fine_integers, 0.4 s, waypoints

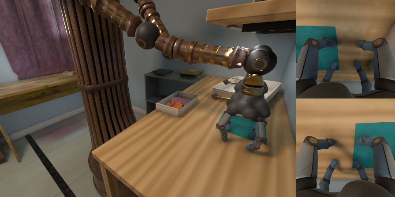R 795 10 819, 0 0 -100, 68 74 0, 91, tips 0 -55 179, 56 0 179, 0 56 179, -56 0 179. L 778 244 818, 0 1 -100, -75 67 0, 91, tips 0 55 179, 56 0 179, 0 -55 179, -55 0 179. Base. Camera 825 -540 1178, -62 68 -40, 75 66 -4
79532,992,81858,11402,29268,-62,9073,0,-5475,17898,5635,-33,17880,-6,5558,17885,-5593,-18,17865,77812,24421,81850,-12827,28631,113,9109,0,5520,17907,5554,42,17858,-29,-5548,17855,-5549,-26,17905,0,0,0

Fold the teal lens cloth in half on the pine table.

79332,1359,81310,11370,29276,-288,7292,0,-4529,17896,4520,-27,17879,-16,4574,17875,-4533,-18,17871,77832,24072,81350,-12849,28570,304,5723,0,3750,17491,3361,8,17384,-23,-3277,17392,-3285,-26,17392,17,-6,-2
